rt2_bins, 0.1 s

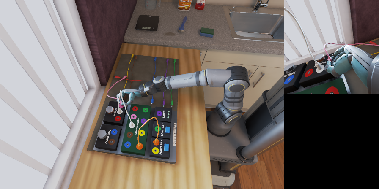R 604 85 953, 45 77 -45, 86 -50 1, 0, tips 19 31 91, 16 50 94, 4 33 85. Base. Camera 436 521 1623, 9 -61 -79, -99 -14 -1

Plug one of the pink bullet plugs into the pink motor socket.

0 127 127 129 128 128 128 255 128 128 128 128 129 128 128 128 128 128 128 128
